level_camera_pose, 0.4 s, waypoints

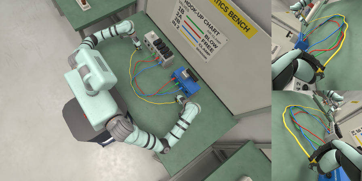R 352 1093 300, 9 99 9, -40 -5 92, 9, tips 12 28 104, 20 48 105, 5 49 105. L 60 1091 737, 12 99 5, -69 4 72, 9, tips 12 -28 104, 20 -50 105, 4 -50 105. Base. Camera 1183, 4 95 32, 100 -4 0
R588773325509599509460495592009t500500500i500500500m500500500 L515773434512599505431504572009t500500500i500500500m500500500 B500500500

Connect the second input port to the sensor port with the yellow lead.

R594775335506599512441494580000t502518494i497491497m500492497 L524775438513599502448505585000t502483494i499509497m500508496
